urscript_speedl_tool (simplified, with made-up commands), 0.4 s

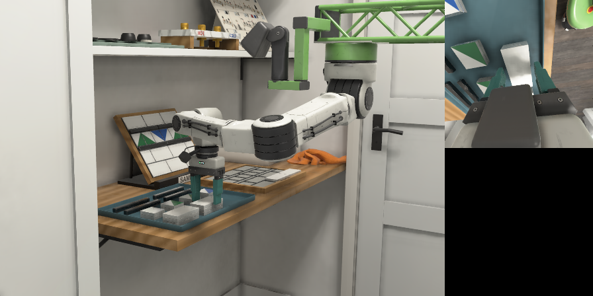R -43 396 1547, 0 100 0, 85 0 -52, 63. Base. Camera 438, 0 16 99, 100 -1 0

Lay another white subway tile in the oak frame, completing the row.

speedl(in_tool([-0.001, -0.001, 0.003, 0.00, 0.00, 0.00]), a=5)
rq_move(202)
set_base([0.000, 0.000, 0.000])
